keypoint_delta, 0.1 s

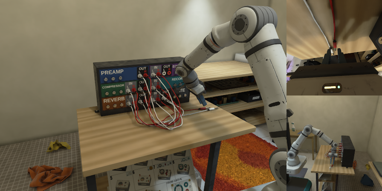R 312 376 896, 52 85 12, -22 0 97, 21. Base. Camera 422, 0 35 94, 100 1 0

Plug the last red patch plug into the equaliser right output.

R501512505498502499499502499
